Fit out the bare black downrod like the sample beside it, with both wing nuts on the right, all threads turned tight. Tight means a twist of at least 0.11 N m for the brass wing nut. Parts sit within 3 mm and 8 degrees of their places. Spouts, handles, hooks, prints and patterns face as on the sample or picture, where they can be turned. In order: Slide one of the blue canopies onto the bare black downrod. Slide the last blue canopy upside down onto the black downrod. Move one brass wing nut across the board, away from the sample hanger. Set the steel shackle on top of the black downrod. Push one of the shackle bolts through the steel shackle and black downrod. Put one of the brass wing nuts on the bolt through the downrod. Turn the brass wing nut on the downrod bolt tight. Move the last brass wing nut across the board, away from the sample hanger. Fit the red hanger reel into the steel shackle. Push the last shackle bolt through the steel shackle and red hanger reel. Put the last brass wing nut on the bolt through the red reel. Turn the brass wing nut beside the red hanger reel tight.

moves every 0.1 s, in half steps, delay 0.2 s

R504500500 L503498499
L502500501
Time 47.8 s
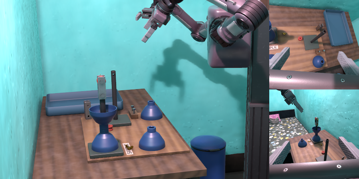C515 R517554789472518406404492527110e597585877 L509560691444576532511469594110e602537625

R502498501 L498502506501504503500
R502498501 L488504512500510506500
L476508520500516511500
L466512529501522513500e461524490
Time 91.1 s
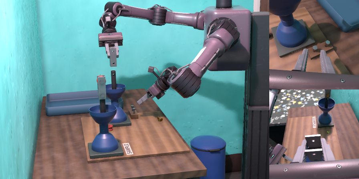C515 R474588723513562423402500483028e531553815 L502647738428564527535500594027e546598635

R503510503
hold
hold
hold
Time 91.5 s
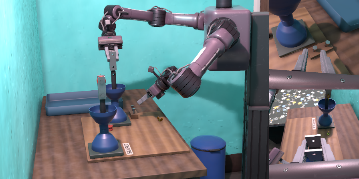C515 R474592722513562422401500483028e531555815 L502647738428564527535500594027e546598635

hold
hold
R505498505 L505502505
hold
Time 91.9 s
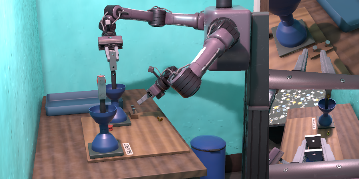C515 R474591721513562422401500483028e531555815 L502647738428564527535500594027e546598635

hold
hold
R502502501 L489512507
R503506503 L476526512
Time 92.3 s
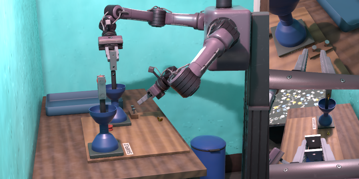C515 R474591722513562422401500483028e531555816 L502647738428564527535500594027e546598635

R501508504 L472530513
R503510503498500500500 L472526513
R504512501 L480520511
R504516501 L490514509
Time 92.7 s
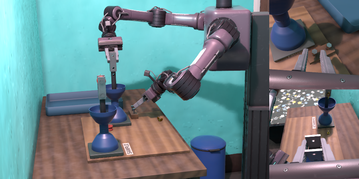C515 R474593722513561422401500483028e531556816 L496653741428564527535500594027e546602638

R504520501 L497506505
R504522501 L500500502
R504520501
R504520501
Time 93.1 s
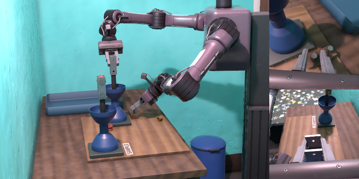C515 R474598722513561422401499483028e531558817 L494655742428564527535500594027e546603639

R502522501
hold
hold
hold
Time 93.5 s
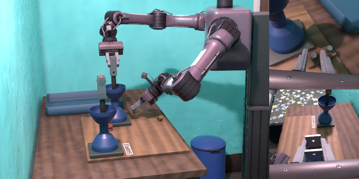C515 R474598722512561421402498483028e531559817 L494655742428564527535500594027e546603640

hold
L498500500
hold
hold
L500498498
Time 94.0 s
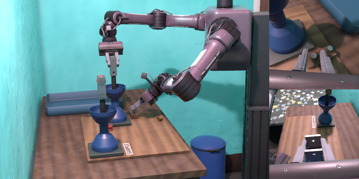C515 R474598722513561421402498483028e531558816 L494655742428564527535500594027e546603640

hold
L500500500
R502518500
R502512500
R502504500501500498500
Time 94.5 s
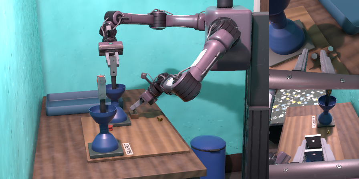C515 R474598722513561422402498483028e531558816 L494655742428564527535500594027e546603639

R502498501
R504496501
hold
hold
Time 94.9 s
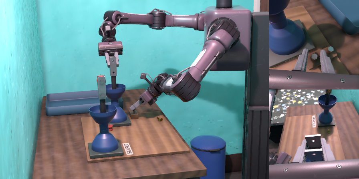C515 R474598722514561422402500483028e531558816 L493655742428564527535500594027e546603639

hold
hold
hold
hold
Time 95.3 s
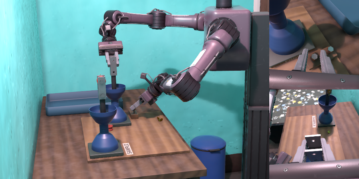C515 R474598722513561422401500483028e531558816 L493655742428564527535500594027e546603639

R502500501
R502504501
R504508501
R504510501
R502508501
R502508501
